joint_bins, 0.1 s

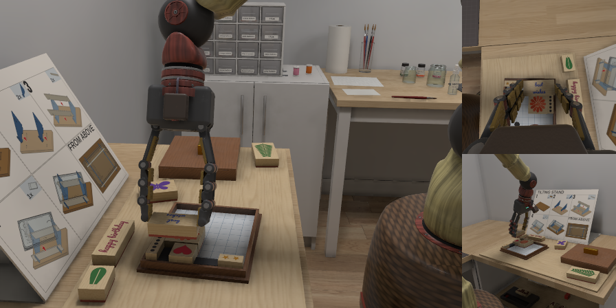R joints -9 7 17 106 31 50 -101, 528 191 895, 0 39 -92, 100 0 0, 70. Torso joints 47. Camera 388 786 1216, 9 -93 -36, -99 -11 1

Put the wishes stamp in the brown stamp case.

135 127 129 129 127 130 121 121 128
